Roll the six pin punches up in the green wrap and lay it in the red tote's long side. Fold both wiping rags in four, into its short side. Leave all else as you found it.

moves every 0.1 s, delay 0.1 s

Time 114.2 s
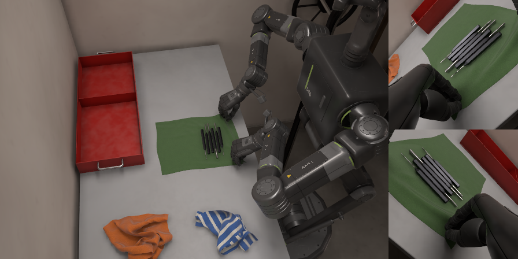C552 R537805504498600499406498466000t514540626i522550626m504547626r487548622l473549609e578743589 L544806454497600500600503496000t515462625i521451625m504453626r487453622l472451609e555743376

Rt502521492i498489495m500495497 Lt500493499
Rt504537482i497481491m501491494 Lt500492499i500503499
Rt507547473i497476487m502488492 Lt501488496i500506498m501503498
Rt508545475 Lt503473488i498514494m501507496
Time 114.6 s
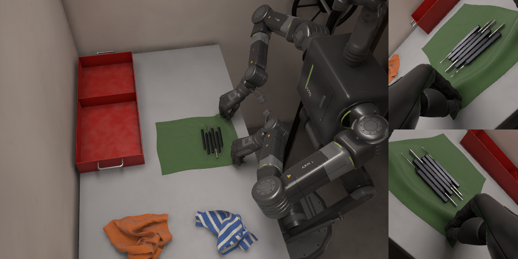C552 R537806504498600499406498467000t513545625i521548625m503547625r487547622l473549609e578743589 L544805454498600500600502496000t514459626i521450625m504453626r487453622l472451609e555743376

Rm502488493 Lt506461477i497522489m501511493
Rt508540476 Lt507460475i498525487m501511493
hold
Ri496476487
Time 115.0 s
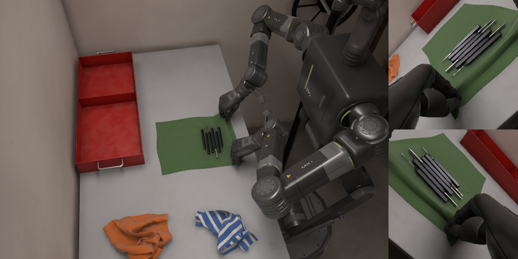C552 R537806504498600500406498467000t513548624i522549625m503547625r487547622l473549609e578743589 L544806454497600500600503496000t514453623i521450626m505454625r487453622l472451609e555743376

Lt507464477
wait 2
R500498499 L500498499
R499495499 L500495499
R499493499 L499493499
R499492499 L499493499e497493500
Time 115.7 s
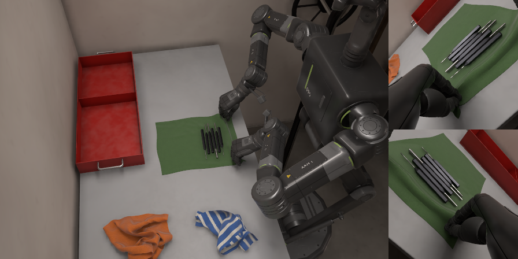C552 R536805504498600500406498467000t513549624i522549625m503547625r487547622l473549609e578742589 L544805454497600500600503496000t514453623i522450626m505455624r487453622l472451609e555743376

R499492499 L499493499
R499493499 L500493499
R500496499t502497501i499499500m501502500r500502500l500501500 L500495499
Rt502495501i499501500m501503500r500504500l500504500
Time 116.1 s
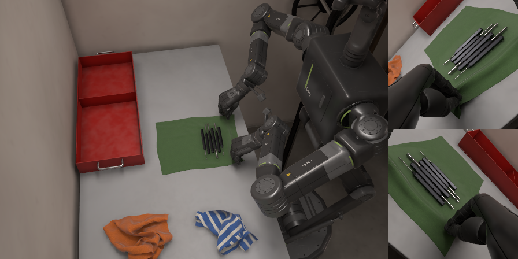C552 R536802504498600500406498467000t513548624i522549625m503547625r487547622l473549609e577742589 L544802454497600500600502496000t514453623i522450626m505455624r487453622l472451609e554740376

hold
Rt500497499i500499499m500502500
Rt500505497i500495498m499500500
Rt501506497
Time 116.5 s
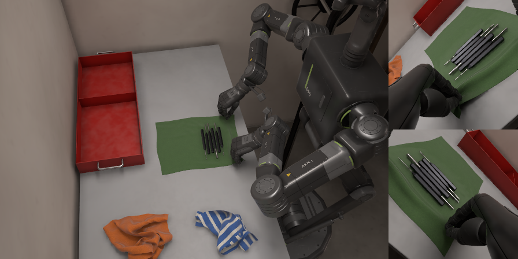C552 R536802504498600500406498467000t514544624i522552626m504549625r487550622l473553609e577741589 L544802454497600500600503496000t514453623i522450626m505455624r487453622l472451609e554740376

Rt500503498i499497499m499501500
Rt500501499i499498499
hold
Ri500498500
Rt500495501i501504501m500507502r500506501l499505501
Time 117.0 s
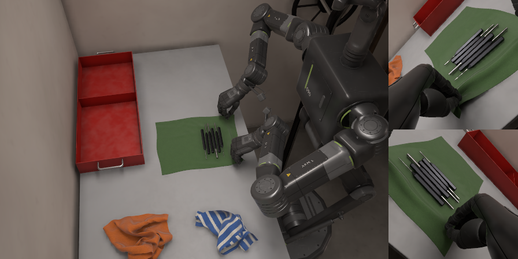C552 R536802504498600500406498467000t514544623i522552626m503549624r487551622l473553609e577741589 L544802454497600500600503496000t514453623i522450626m505455624r487453622l472451609e554740376

Rt500482502i502516502m499518503r500512501l498515502
R499500499t500472501i500523500m499522501r500522501l499524501
Rt500476500i500523500m501519500r500517500
R499500499t500486499i499516498m501514499r501510499l501511499
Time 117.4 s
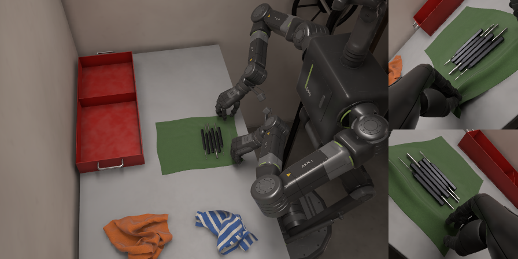C552 R536802504498600500406498467035t514521625i523571628m502570626r487570623l471574610e577742589 L544802454497600500600503496000t514453623i522450626m505455624r487453622l472451609e554740376

R499500500500500499500i499507498r500508499l501505499
Rm500503499
R499500500t501500500i499500499
Ri499499500m501500500
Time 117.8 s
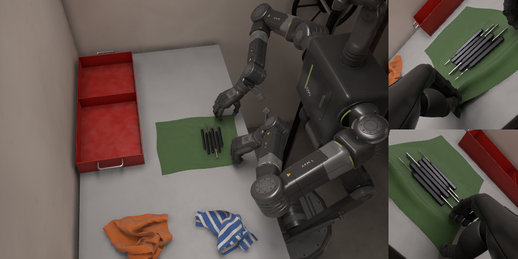C552 R535803504499600499406499467047t514515624i522578626m503577625r487578622l472579609e577741589 L544802454497600500600503496000t514453623i522450626m505455624r487453622l472451609e554740376

R500501499i499499500
R500500499
R500500499
hold
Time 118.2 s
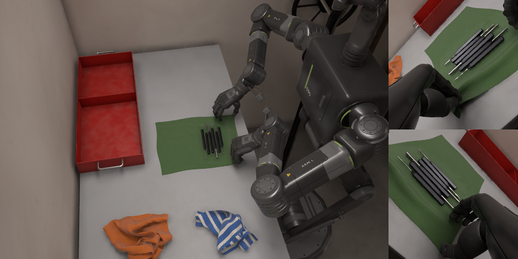C552 R535803504499600499406499467046t515516624i521577626m504578626r487578622l472579609e577742589 L544802454497600500600503496000t514453623i522450626m505455624r487453622l472451609e554740376

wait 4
R500501499
R500504499
R500505499
R500505499
R500505499
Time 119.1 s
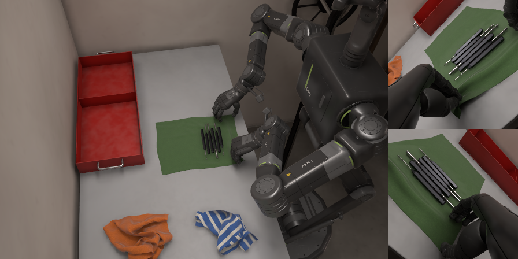C552 R535805504499600499406499466046t515516624i521577626m504578626r487578622l472579609e577743589 L544802454497600500600503496000t514453623i522450626m505455624r487453622l472451609e554740376

R501505499
hold
Rt500501501
hold
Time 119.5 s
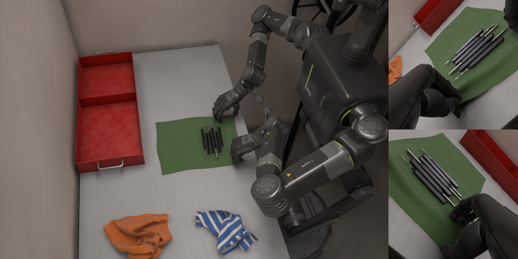C552 R535806504499600499406499466046t514517625i521577626m504578626r487578622l472579609e578743589 L544802454497600500600503496000t514453623i522450626m505455624r487453622l472451609e554740376

Rt501501501
hold
R499503499t501506500i500493500m500494500r500494500l500495500
Rt501511500i500488500m500488500r500489500l500489500
R498503499t501513500i500488500m500487500r500488500l500489500
R497503499m500494500r500494500l500495500
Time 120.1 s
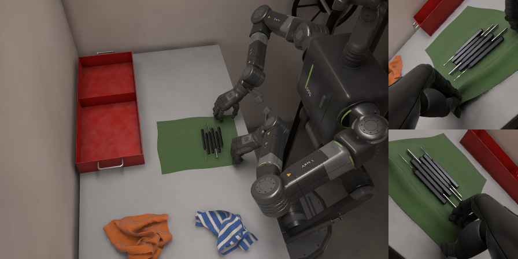C552 R535805504499600499406499466031t514522625i521568626m504568626r487568622l472570609e577743588 L544802454497600500600503496000t514453623i522450626m505455624r487453622l472451609e554740376

R497503498t501507499m500496499r500496500l500496500
R497503498t501508498i500494499m500497499r500496500l500495500
R497503499t502522493i500487496m500493498r500492500l501491500
R497503499t504531488i500482494m500491497
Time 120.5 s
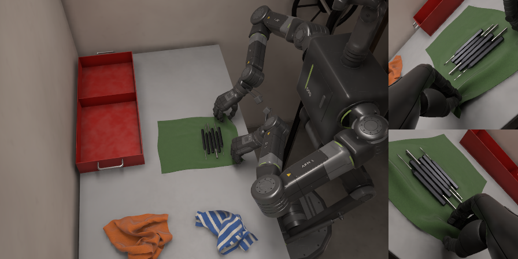C552 R534806504499600499406499466013t515533623i521561625m504562625r487562622l472564610e577744588 L544802454497600500600503496000t514453623i522450626m505455624r487453622l472451609e554741376

R498502499t503523491i499486495r500495500
R498500499t501508497i499493498m500497499r500496500l500497500
R498501499t500502500i499496499m500500501
Rt500499501i500497499r500497500l500497500
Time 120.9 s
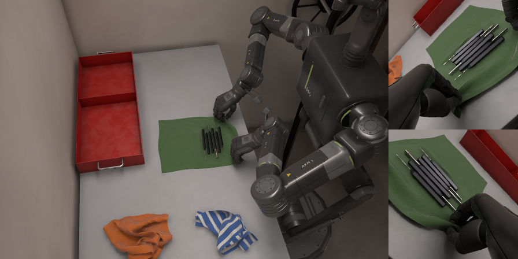C552 R533806503499600499406499466000t516543620i520556624m504557623r487556622l473558610e577744588 L544802454497600500600503496000t514453623i522450626m505455624r487453622l472451609e554740376

Rt500497502i500498500r500497500l500497500
Rt500496502m500501501
Rt500496502i500500501
Rt500499501i500499501m500500501l500499500
R500500500t501512496i500492498m500496500r500499500
Rt503525487i500485493m500492497l500498500
